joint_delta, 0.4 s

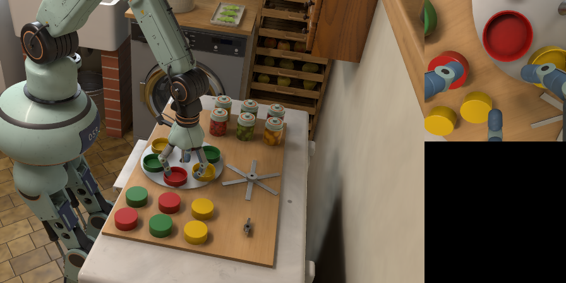R joints 24 31 106 4 38 -62, 441 -194 97, 0 1 -100, 82 57 1, 67, tips 0 -46 146, 34 20 146, -34 20 146. Torso joints 314. Base. Camera 632 -1138 885, -11 80 -59, 98 18 8

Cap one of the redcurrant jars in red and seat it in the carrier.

R581535480502486504501t500504500i502502500m497502500 B500500500
